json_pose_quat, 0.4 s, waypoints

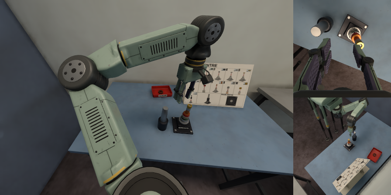R 588 -127 1042, 0 0 -100, 45 -89 0, 44. Base. Camera 240 7 1329, 75 7 -66, 9 -100 0
{"arm": {"position": [0.588, -0.127, 1.042], "rotation": [0.000, -0.973, -0.229, -0.002], "gripper": 0.044}, "base": [0.000, 0.000, 0.000]}

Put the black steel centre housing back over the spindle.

{"arm": {"position": [0.580, -0.067, 1.037], "rotation": [0.000, -0.786, -0.618, 0.002], "gripper": 0.047}}
